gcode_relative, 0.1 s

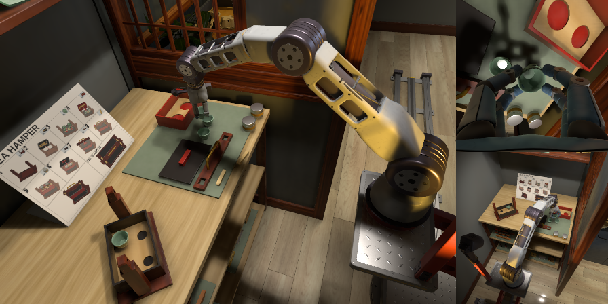R 1024 -180 108, 13 -20 -97, 51 -82 24, 31, tips 19 -22 147, 18 25 147, -18 25 146, -18 -22 147. Base. Camera 513 635 856, 32 -61 -72, -93 -36 -10

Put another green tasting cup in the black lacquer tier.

G91 G1 X-4.3 Y22.8 Z3.2 A0.2 B-0.2 C0.6 S16.4
